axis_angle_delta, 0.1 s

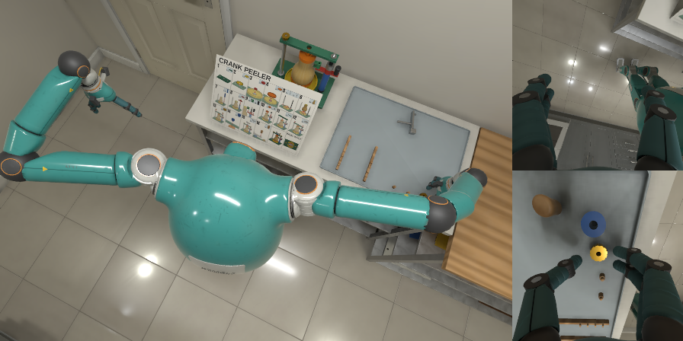R 180 -750 45, 1 2 -100, -98 20 -1, 45, tips 0 -32 145, 12 30 146, -12 30 147. L 232 430 277, 0 0 -100, 0 -100 0, 126, tips 0 75 145, 12 -74 147, -12 -74 147. Base. Camera -169 -118 1131, 30 5 -95, 16 -99 0

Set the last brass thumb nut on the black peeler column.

right position: 0.0 0.0 -1.8; rotation: -0.50 -0.85 -0.14 0.1; gripper: 4.4; thumb: 0.0 0.0 0.0; index: 0.0 0.0 0.0; middle: 0.0 0.0 0.0
left position: 0.0 0.0 0.0
base: 0.0 0.0 0.0
